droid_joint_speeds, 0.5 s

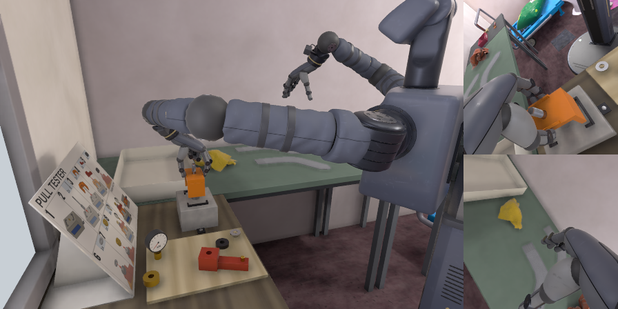R joints 111 46 -75 112 81 -97 64, 501 -168 365, 0 0 -100, 100 0 0, 96, tips 15 -12 123, 21 106 124, 4 106 125, -13 107 122, -28 104 102. L joints 103 46 -113 62 140 -93 -108, 553 316 165, 2 -1 -100, 49 87 1, 47, tips 15 -15 124, 24 -77 126, 7 -77 125, -10 -43 56, -22 -42 51. Torso joints 606. Base. Camera -125 812 505, 68 -66 -32, -70 -71 -1

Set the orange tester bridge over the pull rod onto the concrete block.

[0.00, 0.00, 0.00, 0.00, 0.00, 0.00, 0.00, 0.00, 0.000, 0.000, 0.000, 0.000, 0.000, 0.000, 0.000, 0.000, 0.000, 0.000, 0.000, 0.000, 0.000, 0.000, 0.000, -0.11, 0.00, 0.03, -0.01, -0.04, 0.07, -0.05, 0.66, 0.000, 0.000, 0.000, 0.000, 0.000, 0.000, 0.000, 0.000, 0.000, 0.000, 0.000, 0.000, 0.000, 0.000, 0.000, 0.000, 0.000, 0.000, 0.000]
